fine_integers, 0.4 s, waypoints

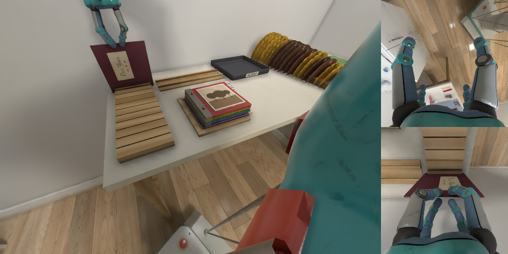R 617 -225 144, 0 -1 -100, 92 39 -1, 21, tips 0 -15 123, 18 0 123, 0 19 123, -16 0 123. L 344 467 347, 0 1 -100, 0 -100 -1, 126, tips 0 73 123, 73 0 123, 0 -73 123, -73 0 123. Base. Head -45 46. Camera 133 -57 244, 49 -49 -72, -71 -71 0
61669,-22509,14383,17406,26141,-148,2063,0,-1465,12293,1797,0,12322,0,1938,12302,-1571,0,12303,34390,46689,34650,-31336,-26,49,12610,0,7272,12312,7279,0,12309,0,-7278,12309,-7277,0,12310,0,0,0,-7862,8015

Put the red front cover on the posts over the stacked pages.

61686,-22576,13529,17392,26144,-145,635,0,-689,12319,1029,0,12334,0,1153,12311,-685,0,12348,34401,46685,34652,-31335,-26,36,12610,0,7272,12312,7280,0,12308,0,-7278,12309,-7278,0,12309,-7,-6,1,-7842,8009
